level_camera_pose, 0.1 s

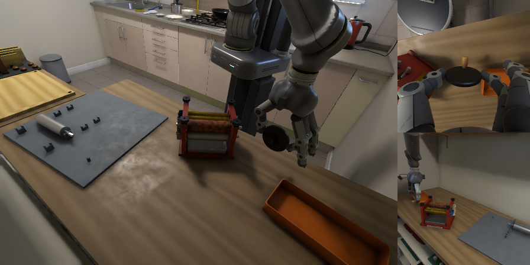R 255 354 418, 2 100 1, 65 -1 -76, 76, tips 0 -51 176, 30 95 176, 0 48 178, -30 98 175. Base. Camera 480, 4 65 76, 100 -7 0
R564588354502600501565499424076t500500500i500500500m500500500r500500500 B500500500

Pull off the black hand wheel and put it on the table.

R571594347504600492587493451061t500532493m500452485
